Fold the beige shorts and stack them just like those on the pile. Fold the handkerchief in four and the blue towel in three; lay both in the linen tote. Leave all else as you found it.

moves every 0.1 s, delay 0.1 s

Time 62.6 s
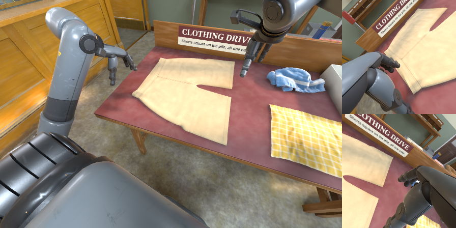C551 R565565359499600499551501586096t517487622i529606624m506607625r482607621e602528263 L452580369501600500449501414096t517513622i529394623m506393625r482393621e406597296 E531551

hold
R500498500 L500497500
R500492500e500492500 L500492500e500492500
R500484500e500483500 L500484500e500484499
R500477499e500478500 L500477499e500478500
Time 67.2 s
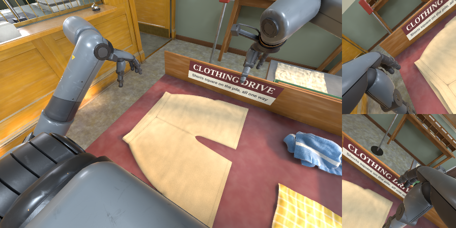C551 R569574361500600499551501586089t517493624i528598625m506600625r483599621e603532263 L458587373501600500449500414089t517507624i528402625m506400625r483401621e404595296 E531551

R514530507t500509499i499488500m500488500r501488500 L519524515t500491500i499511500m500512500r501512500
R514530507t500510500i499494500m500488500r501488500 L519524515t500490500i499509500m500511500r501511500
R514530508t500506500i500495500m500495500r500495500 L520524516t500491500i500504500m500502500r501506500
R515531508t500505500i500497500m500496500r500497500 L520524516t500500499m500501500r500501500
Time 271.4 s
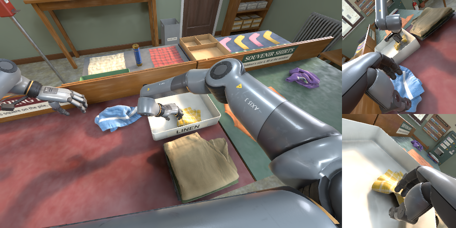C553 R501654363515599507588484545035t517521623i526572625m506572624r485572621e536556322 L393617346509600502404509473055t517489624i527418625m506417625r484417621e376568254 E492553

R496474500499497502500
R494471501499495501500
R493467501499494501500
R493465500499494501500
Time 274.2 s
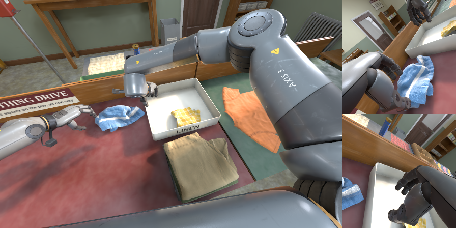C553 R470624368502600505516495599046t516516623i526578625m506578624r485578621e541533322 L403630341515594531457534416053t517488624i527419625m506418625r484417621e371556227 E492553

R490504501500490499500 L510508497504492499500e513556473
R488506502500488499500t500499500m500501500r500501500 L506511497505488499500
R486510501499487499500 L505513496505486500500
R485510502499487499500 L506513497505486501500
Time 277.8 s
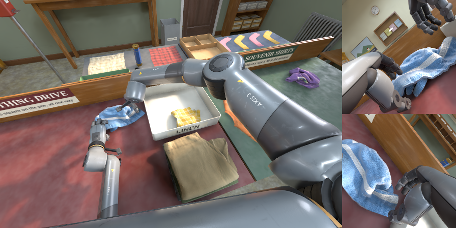C553 R448644372506600505442499582048t516515623i526579625m506579624r485579621e533553321 L413655345481578559523562425056t517489624i527417625m506417625r484417621e455622215 E492553

Le490500497
Le490500497
Le489500497
Le487500496
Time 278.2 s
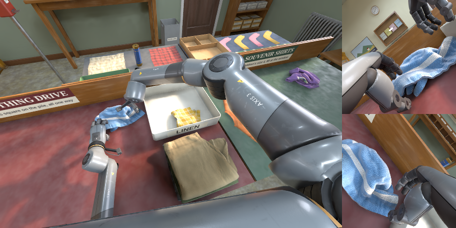C553 R448644372506600505442499582048t516515623i526579625m506579624r485579621e533553321 L413655345481578559523562425056t517489624i527417625m506417625r484417621e451622214 E492553

Le483500495
Le478500495
Le470498494
L499499500e463496494
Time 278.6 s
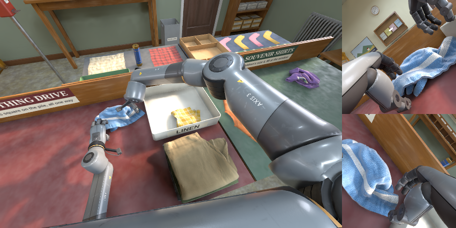C553 R448644372506600505442499582048t516515623i526579625m506579624r485579621e533553321 L413655345481578559523562425056t517489624i527417625m506417625r484417621e444622212 E492553

Le458494496
Le456491498
L499501503501500500500t500501500i500499500m500499500e466492503
L498502507502500500500e484497508
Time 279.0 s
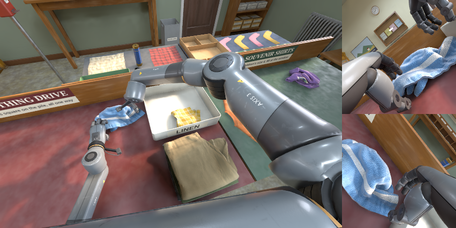C553 R448644372506600505442499582048t516515623i526579625m506579624r485579621e533553322 L413655345481578559524562425056t517489624i527417625m506417625r484417621e426619211 E492553

L497504510503500501500t500502500i500498500m500499500r500499500
L497503510503500501500i500499500m500499500
L497502510t500501500
L497501508501500500500
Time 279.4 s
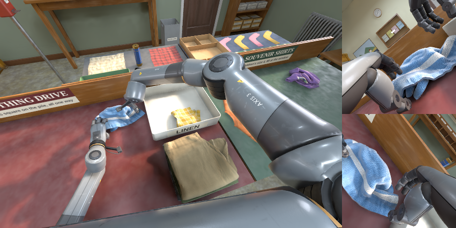C553 R448644372506600505442499582048t516515623i526579625m506579624r485579621e533553321 L412656349480576562523565428059t517491624i527416625m506416625r484416621e421619214 E492553

L497500508502500501500
L497500507
L497499508
L497500507501500500500
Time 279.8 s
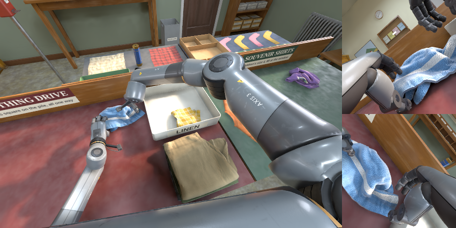C553 R448644372506600505442499582048t516515623i526579625m506579624r485579621e533553321 L410657352480574564522567429059t517491624i527416625m506416625r484416621e419619218 E492553

L498500506
L498500506501500501500
L499500504501500500500
L499500502
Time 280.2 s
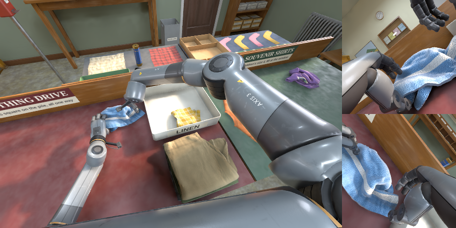C553 R448644372506600505442499582048t516515623i526579625m506579624r485579621e533553321 L409657355479573565522568430059t517491624i527416625m506416625r484416621e417618221 E492553

hold
hold
hold
L501500499501500501500t500502500i500498500m500498500r500498500
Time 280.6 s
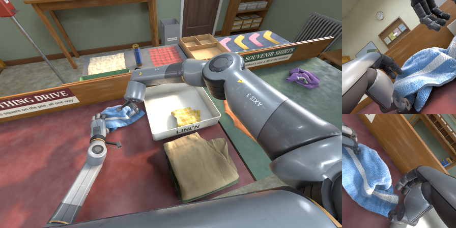C553 R448644372506600505442499582048t516515623i526579625m506579624r485579621e533553321 L409657356479573565522568430059t517491624i527416625m506416625r484416621e417618222 E492553

L502501497502500501500t500503500i500497500m500497500r500497500
L503501497502501500500
L503501497502501500500t500503500i500498500m500498500r500497500
L502501498502500501500i500498500m500498500
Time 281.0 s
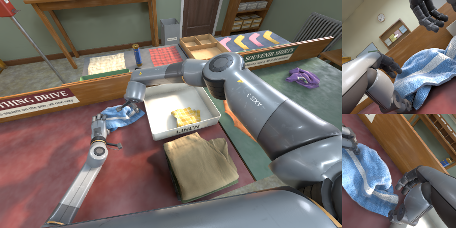C553 R448644372506600505442499582048t516515623i526579625m506579624r485579621e533553321 L410657355479571567521570432064t516493624i527413625m506413625r484413621e415617221 E492553

L501502498502500501500
L501501500
L500501502
L499501505t501502500
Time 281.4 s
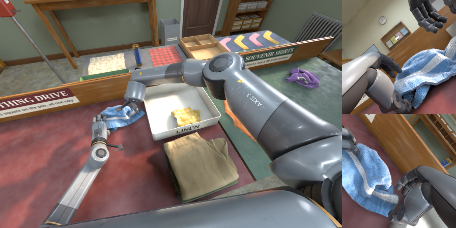C553 R448644372506600505442499582048t516515623i526579625m506579624r485579621e533553322 L410657355479570569520572434066t516494624i527412625m506411625r484411621e413617221 E492553

L499502506
L499502506t501503500
L499502505
hold
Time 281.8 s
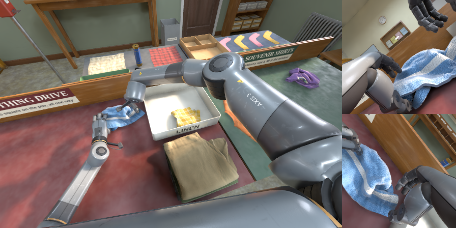C553 R448644372506600505442499582048t516515623i526579625m506579624r485579621e533553322 L410657357479570568521572433066t517494624i527412625m506411625r484411621e413617223 E492553

L499502502
Lt500504500
hold
Lt500501500i500501500m500502500r500501500
L500499500t500497500m500501500r500505500
L499496500t500491500i500504500m500502500
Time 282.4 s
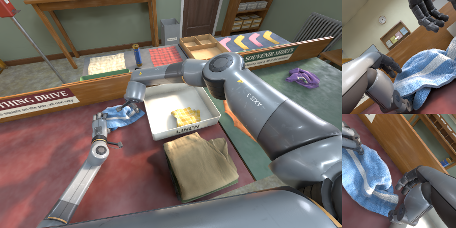C553 R448644372506600505442499582048t516515623i526579625m506579624r485579621e532553322 L410657357479570568521572433066t517494624i527412625m506412625r484412621e413617224 E492553

L499493500t500483499i499508500m500505500
L500491499t501483498i499510499m500506499r500503500
L500490500t500504500i500500499m500502500r500500499
L499491501t500504500i500499500r500501500
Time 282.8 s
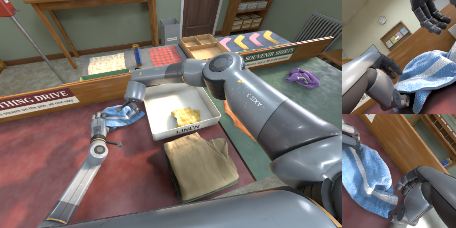C553 R448644371506600505442499582048t516515623i526579625m506579624r485579621e533553321 L410655357479570568520572433045t517479623i527420625m506417624r484417621e414617222 E492553

L498493502t499505500m500500501r500501500
L498494502t500501500i500503500m500503500r500503500
L498495502t500499500i500501500m500501500r501506500e507503500
L499497501499499500500t500493500i500504500m500502500e509504499
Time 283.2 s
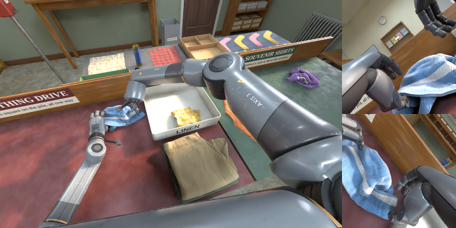C553 R448644372506600505442499582048t516515623i526579625m506579624r485579621e533553321 L409651358479570569521572433050t517484623i527419625m506417625r484418621e415617222 E492553

L500498501t500499500m500505500r500503500e507503500
L500498501499500499500t500495500i500504500m500503500r500503500
L499498501498500499500t500500501i500502500m500502500
L498498500t500500501m500501500r500503500
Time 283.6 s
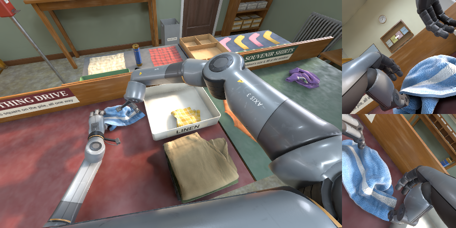C553 R448644372506600505442499582048t516515623i526579625m506579624r485579621e533553321 L408650358479571567521571433043t517481623i526423625m506422625r485423621e418619222 E492553

Lt500490498i499507499m500505499r500505500
Lt500500499i500502500m500502500r500500499
Lt500502500m500502500r500499500
hold
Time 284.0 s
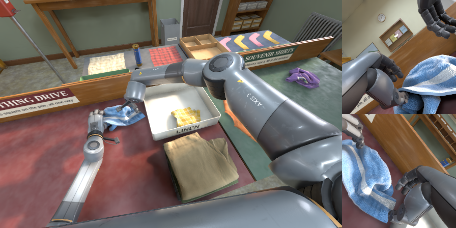C553 R448644372506600505442499582048t516515623i526579625m506579624r485579621e533553322 L408650358479572566522570432033t517476623i526428624m506425624r485428621e420619222 E492553

hold
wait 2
R501503498499499500500t501502500i500499500r500498500 Lt500498500i500501500r500504500
R503505496499498500500t501507500i500496500m500498500r500496500 Lt500492499i500504500m500502500r500505500
R504507495500498501500t500503500m500496500 L500501501t500496500m500505500r500503500
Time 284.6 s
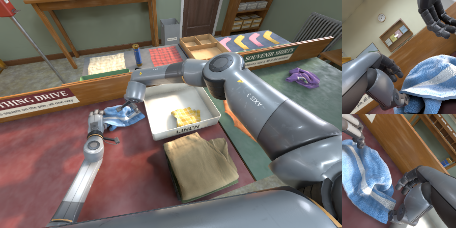C553 R448645371506600504442500581048t516515623i526579625m506579624r485579621e533554322 L408650358479572566522570432038t517480624i526426625m506425624r485427621e420619222 E492553

R504507494500497501500t500508499i500495500m500497500r500495500 Lt500493499i500504500m500503500r500503500
R504508494t500501500i500498500r500498500 Lt500500501i500502500
R503508495499498500500t500503500i500495500m500495500r500496500 L501500499t500497500i500505500m500505500r500504500
R502509496499497500500 L501501499
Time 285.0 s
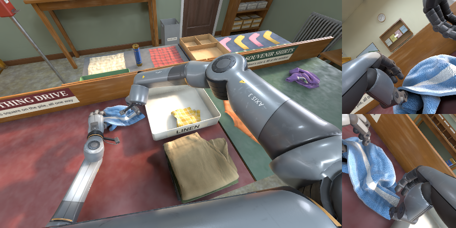C553 R450648369505600504439499579036t517522623i526574625m506576624r485574621e535554322 L408650358479572566522570432028t517474623i526431625m506429624r485431621e419619222 E492553

R502509498t500499500i500499500m500499500 Lt500496500i500505500m500505500r500504500
R502509498500499501500t500506499i500497499m500499500r500499500 L500501499t500498500i500501500m500501500r500505500
R500508499t500501500i500499500m500499500 L500502498t501490498i500505499m500503499r500505500
R500509500t500503500i500497500 L501502498t500499500i500502500m500502500r500502500
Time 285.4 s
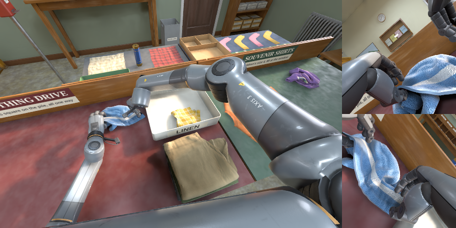C553 R451652368504600503437500577032t517523623i526570624m506572624r485571621e536557322 L408651358479572566522570432020t517471624i525436625m506434625r486436621e419619222 E492553

R500510500t500498500i500501500m500499500 L501502498t500498500m500501500r500503500
R501510501t500498500i500501500 L500502498t501491497i500506498m500503499r500503500
R500509501 L500502498t500497500i500504500m500504500r500504500
R499510500 L501501498
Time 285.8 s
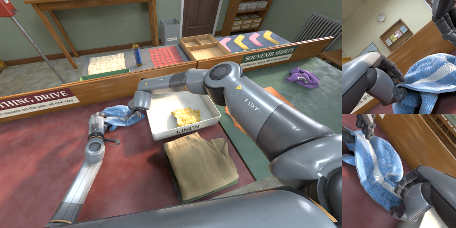C553 R451656368504600503437500577030t517524623i526570624m506571624r485571621e535560321 L408652357479572566522570432012t518466623i525439624m506436624r486440621e419619222 E492553

R500510500 L501501498t499502502i500501501m500503501r500504500
R500510500 Lt499499501i500504500m500504500r500506500
R500509501 Lt500497500i500504500m500505500
R500509500 Lt500495500i500504500m500505500r501506500
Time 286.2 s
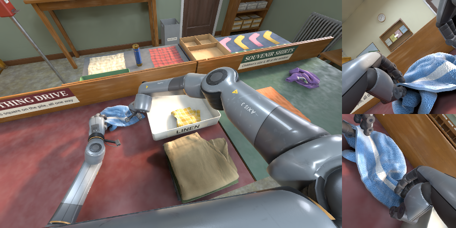C553 R451660368504600504437500577031t517523623i526570624m506571624r485571621e533563320 L409652357479572566522570432006t517465624i524443624m506441625r487445621e418619221 E492553

R500508500 Lt500495500i500505500m500505500r500505500
R500508500 Lt500495500i500505500m500505500
R500507501 Lt500494500i499507499m500506500
R500505500 Lt500497499m500506499
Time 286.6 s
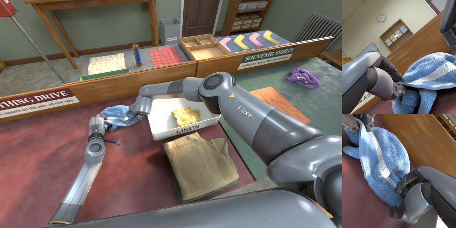C553 R451664368504600504436499577031t517523623i526570624m506571624r485571621e532566319 L409652357479572566522570432000t517463624i524446626m506446625r487452621e418619221 E492553

Lt501485495i499509497m500505497
Lt503472489i499516493m500509495
Lt506461482i498522490m500511494
Lt506462482
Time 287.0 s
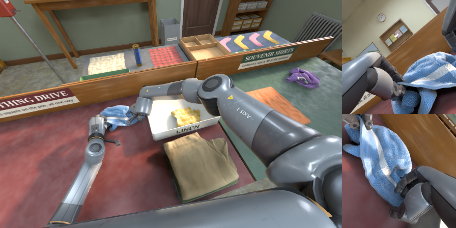C553 R451665368503600504436499577031t517523623i526570624m506571624r485571621e531567319 L409652357479572566522570432000t516463625i524448625m506448625r487452621e418619221 E492553

Ri500501501 Lm500512494
hold
L499500499
Rm500499501
L500501500
hold
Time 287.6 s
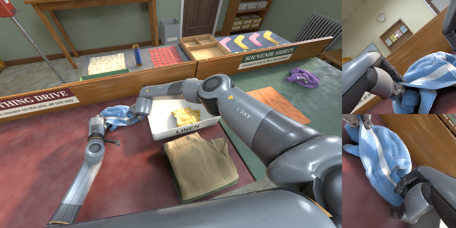C553 R451665368503600504436499577031t517523623i526570625m506571625r485571621e532567319 L408652356479572566522570432000t515461624i524449625m506448626r487452621e418619221 E492553

Ri500502500
Rm500500499
Ri500498499m500498499r500496500
R501501499t500504500i500495499m500497499r501492500
R501501498t500501501i500497500m500498500r500498500
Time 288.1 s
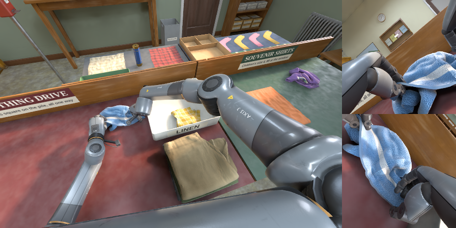C553 R451665368503600504437499577030t517523623i526569624m506569624r485569621e532567319 L409652356479572566522570432000t515461624i524449625m506448626r487452621e418619221 E492553

R502501498i500500501m500500501r500499500
R502501498t501509498i500496499m500497499r500497500
R502501498t500503500i500497500m500498500r500498500
R502501497t500504500i500495500m500495500r500498500
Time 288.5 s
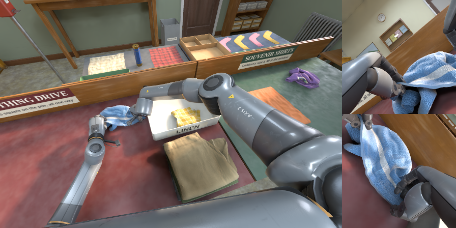C553 R451665367503600504437499577021t517529623i525566624m506567624r486564621e532566319 L409652356479572566522570432000t515461624i524449625m506448626r487452621e418619221 E492553

Rt500502500i500499500m500499500r500497500
R501501498t501516495i499491497m500495498r500496500
R502501498500500500500t503527490i499484495m500492497r500496500
R502501498t503527488i499484494m500492497
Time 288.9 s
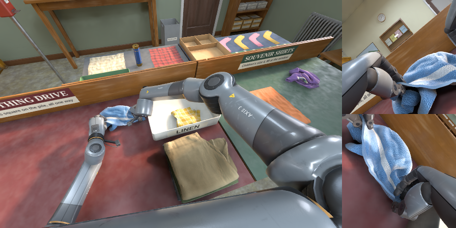C553 R452665366503600504437499577007t517538621i525560623m506562623r486561621e533565319 L409653356479572566522570432000t515461624i524449625m506448626r487452621e418619221 E492553

R502500498t503518492i499488495m500494498r500498500
Rt503515493i499487495m500496499r500498500
R501500499t503510496i499489496m500496499r500497500
R501500498i499488496m500496499r500497500
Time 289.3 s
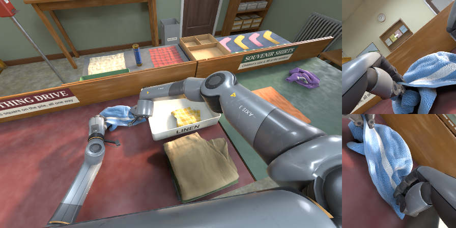C553 R453666366503600504437499577000t517551616i524556622m506557622r486558621e533565320 L409652356479572566522570432000t515461624i524449625m506448626r487452621e418619221 E492553

Rt500488507i500502502m500500503r500496500
R500500500t500489507i500500502r500495500
Rt500492505i500498501m500498501r500495500
Rt500499502i500497500m500496500r500495500
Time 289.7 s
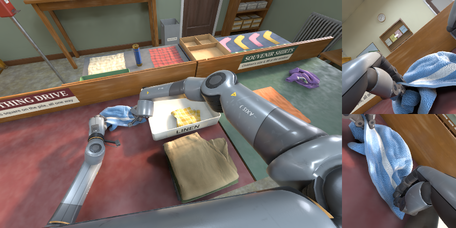C553 R453665365503600504437499577000t516542622i524556624m506556624r487553621e534564320 L408652356479572566522570432000t515461624i524449625m506448626r487452621e418619221 E492553

Rt500502501i500495500m500496500r500495500
Rt501503500m500496500
Rt501504500i500495500m500495500
Ri500495499m500495500
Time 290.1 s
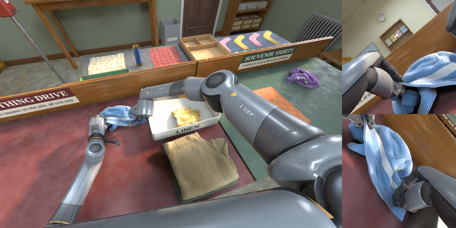C553 R453665366503600504437499577000t516543624i524552625m506552625r487548621e534564320 L409652356479572566522570432000t515461624i524449625m506448626r487452621e418619221 E492553

Rt502513495i499492497m500497498
Rt504526489i499484494m500493496
Rt506535482i498479490m500491494
Rt506533484
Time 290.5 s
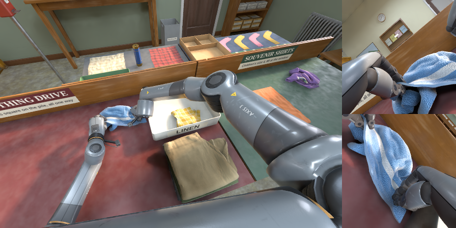C553 R453665365503600504437499577000t516545623i524552625m506550625r487547621e534564320 L409652356479572566522570432000t515461624i524449625m506448626r487452621e418619221 E492553

Rt506532484
hold
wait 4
R500495499t506527486i498481491m500491495r500501500
R501488499501500501500t504515493i499488495m500495497r500502500
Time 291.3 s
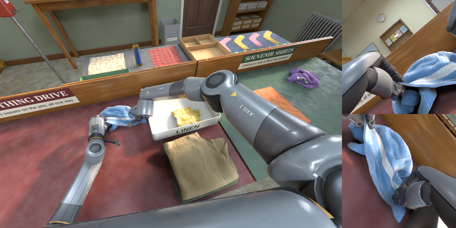C553 R453665365503600504437499577000t515547623i524552625m506551625r487547621e534564320 L409652356479572566522570432000t515461624i524449625m506448626r487452621e418619221 E492553

R501484499t502496499i500501498m500504499r499509500
R501482499500500501500t501495501i500500499m500501500r500504500
R500480498t501491500i500505499m500506500r499508500
R501480498500500501500t501495501i500502500m500503501r500503500
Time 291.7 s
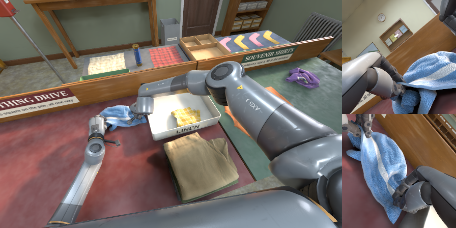C553 R453658365502600505437497577000t516542623i524554625m506553624r487553621e536559322 L409652356479572566522570432000t515461624i524449625m506448626r487452621e418619221 E492553

R500480498t501491500i501507500m500508500r499507500
R501479499500500501500t500497500i500502500m500503500r500502500
R504478499501499502500t500493500i501507500m500507500r499507500
R508478499502499502500t500498500i500502500m500502500r500502500
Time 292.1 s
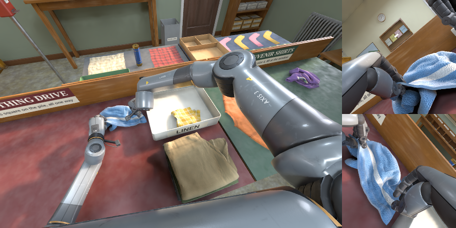C553 R453649364500600505437496577008t517535624i525559624m506559624r486559621e540553323 L409653356479572566522570432000t515461624i524449625m506448626r487452621e418619221 E492553

R514476500502499502500t500495500i500504500m500504500r500504500
R519475501501499503500t500498500m500502500
R523474502501499503500t500497500i500503500m500502500r500503500
R526474502502499502500t500498500m500502500
